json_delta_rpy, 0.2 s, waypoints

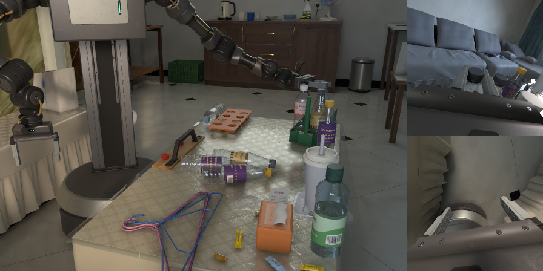R 474 -231 100, 0 0 -100, 0 -100 0, 110. L 288 898 237, 85 52 1, 52 -85 1, 30. Base. Camera 1704 27 584, -92 22 -34, 24 97 -1

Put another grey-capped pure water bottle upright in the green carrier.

{"right": {"position": {"x": 0.3, "y": -0.1, "z": 0.1}}, "left": {"position": {"x": 0.1, "y": 0.1, "z": -13.3}, "rotation": {"roll": -0.1, "pitch": 0.1, "yaw": 0.0}, "grip": 0.25}}
